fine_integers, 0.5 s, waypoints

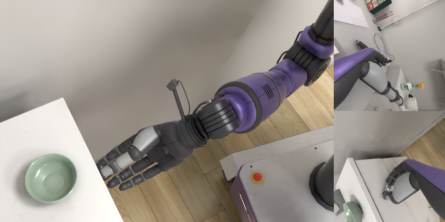R 833 -113 55, 95 28 -12, 3 -49 -87, 45, tips 26 46 218, 37 117 219, 7 117 219, -22 118 213, -48 122 191. L 595 701 226, 71 -69 12, -68 -63 37, 168, tips 26 18 216, 37 -182 218, 7 -183 219, -22 -184 213, -49 -181 180. Camera 852 359 1199, -18 -46 -87, -96 29 4
83288,-11300,5542,-17398,7159,-12927,4490,2642,4634,21753,3702,11739,21909,712,11749,21927,-2227,11828,21296,-4771,12221,19090,59473,70132,22635,16370,-3246,15854,16800,2625,1847,21621,3688,-18233,21832,696,-18292,21925,-2195,-18396,21275,-4913,-18074,18003

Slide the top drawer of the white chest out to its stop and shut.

83411,-11295,5558,-17408,7161,-12913,2302,2618,5756,21772,3702,10640,21909,712,11108,21946,-2234,10801,21313,-4794,11064,19101,59485,70141,22628,16356,-3251,15864,16800,2624,1846,21621,3688,-18233,21832,697,-18292,21925,-2195,-18396,21275,-4913,-18073,18003
